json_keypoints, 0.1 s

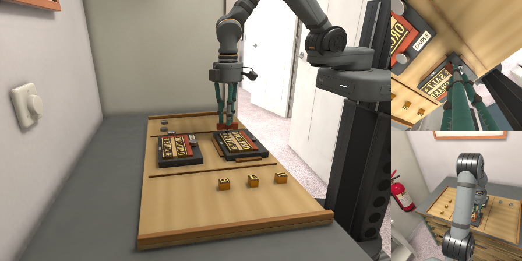R 576 85 887, 1 4 -100, 0 -100 -4, 25. Base. Camera 799 900 1182, -13 -92 -37, -99 15 -3
{"arm": {"points": [574.2, 80.1, 1007.0, 575.6, 107.3, 887.9, 575.5, 62.4, 886.2]}, "base": [0.0, 0.0, 0.000]}

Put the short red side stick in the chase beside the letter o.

{"arm": {"points": [573.3, 80.3, 1000.9, 574.3, 104.9, 881.9, 574.2, 65.8, 880.2]}}
